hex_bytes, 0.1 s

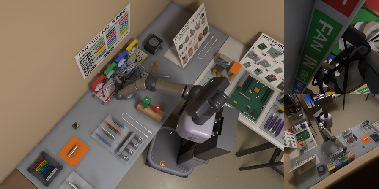R -70 1597 772, 54 38 75, -80 -5 60, 0, tips 11 34 90, 15 52 93, 6 38 53, -9 37 46. Base. Camera 2443, 4 93 36, 100 -5 0

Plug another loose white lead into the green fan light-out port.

800800800800800800FFF800800800800800800800800800800800800800800800
